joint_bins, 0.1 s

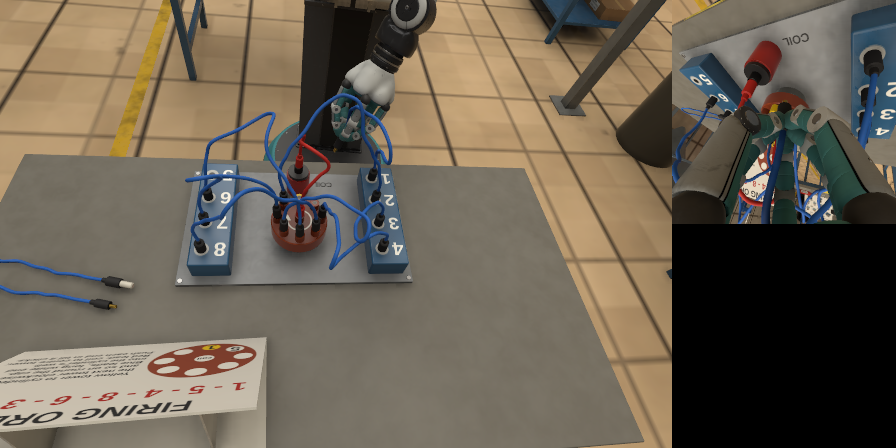R joints -8 29 115 -54 30 32, 618 -23 990, 34 -36 -87, 89 42 17, 4, tips 0 -9 145, 10 -3 146, 5 9 146, -6 9 146, -10 -4 146. Torso joints 755. Base. Camera 1203 -97 1537, -54 9 -84, -2 99 12

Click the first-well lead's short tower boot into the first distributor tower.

132 134 119 139 128 114 19 128 128 128 128 128 128 128 128 128 128 128 128 128 128 128 128 128 128 128
